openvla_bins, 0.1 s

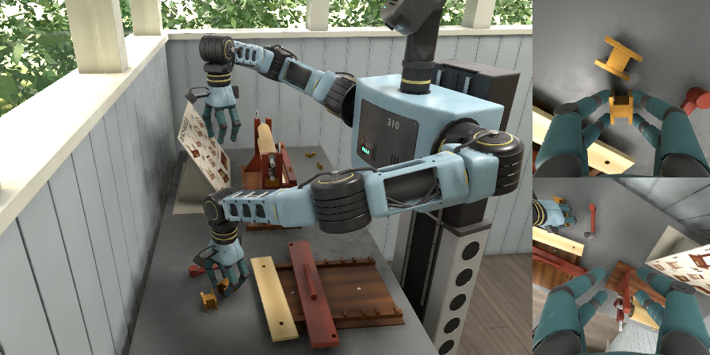R -118 -115 1115, 1 90 43, -54 -36 76, 39, tips 19 -28 130, 19 28 131, -19 28 131, -19 -28 131. L -96 259 1022, 0 90 44, -75 -29 59, 23, tips 19 20 130, 19 -20 131, -19 -19 130, -19 20 131. Base. Camera 705, 0 -90 -44

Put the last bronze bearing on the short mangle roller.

128 128 128 128 128 128 91 128 128 128 128 128 128 128 128 128 128 128 128 128 128 128 128 128 128 19 128 128 128 128 129 127 128 129 127 128 128 128 128 128 128
